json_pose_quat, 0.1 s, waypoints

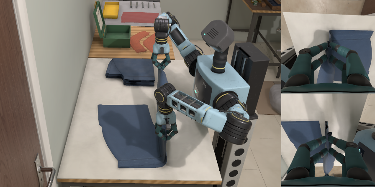R 279 -182 1082, -5 1 -100, -98 17 5, 0, tips 18 -10 129, 19 6 128, -19 8 129, -19 -7 129. L 357 216 967, -9 2 -100, 98 -17 -9, 0, tips 19 9 129, 19 -7 129, -19 -8 129, -19 7 128. Base. Camera 730 1233 1914, -20 -80 -56, -98 22 3
{"right": {"position": [0.279, -0.182, 1.082], "rotation": [0.014, 0.644, -0.765, -0.019], "gripper": 0.000, "thumb": [0.018, -0.010, 0.129], "index": [0.019, 0.006, 0.128], "middle": [-0.019, 0.008, 0.129], "ring": [-0.019, -0.007, 0.129]}, "left": {"position": [0.357, 0.216, 0.967], "rotation": [0.036, -0.764, -0.643, 0.030], "gripper": 0.000, "thumb": [0.019, 0.009, 0.129], "index": [0.019, -0.007, 0.129], "middle": [-0.019, -0.008, 0.129], "ring": [-0.019, 0.007, 0.128]}, "base": [0.000, 0.000, 0.000]}

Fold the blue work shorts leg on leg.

{"right": {"position": [0.323, -0.191, 1.080], "rotation": [0.001, 0.624, -0.781, 0.001], "thumb": [0.018, 0.016, 0.113], "index": [0.019, -0.029, 0.100], "middle": [-0.019, -0.029, 0.099], "ring": [-0.019, 0.030, 0.099]}, "left": {"position": [0.378, 0.212, 0.966], "rotation": [0.054, -0.763, -0.643, 0.044], "thumb": [0.019, -0.015, 0.113], "index": [0.019, 0.029, 0.100], "middle": [-0.019, 0.028, 0.099], "ring": [-0.019, -0.029, 0.100]}}
